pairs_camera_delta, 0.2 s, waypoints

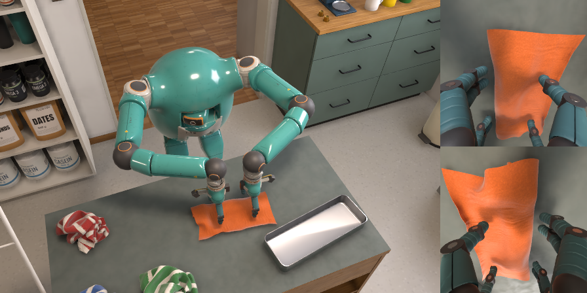R -12 223 1408, 1 65 76, -24 -74 63, 86, tips 0 -52 146, 12 51 147, -12 50 147. L 110 203 1425, 1 65 76, 24 73 -64, 85, tips 0 52 146, 12 -50 147, -12 -51 147. Base. Camera 2101, -1 -66 -76

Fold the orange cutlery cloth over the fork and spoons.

R: position x=+0 y=+3 z=+4 grip=+1 thumb thumb_x=+0 thumb_y=+0 thumb_z=+0 index index_x=+0 index_y=-1 index_z=+0 middle middle_x=+0 middle_y=+0 middle_z=+0 | L: position x=+0 y=+3 z=+4 rotation rx=+0.0 ry=+0.0 rz=+0.0 grip=+1 thumb thumb_x=+0 thumb_y=+0 thumb_z=+0 index index_x=+0 index_y=+0 index_z=+0 middle middle_x=+0 middle_y=+0 middle_z=+0 | base forward=+0 left=+0 turn_left=+0.0
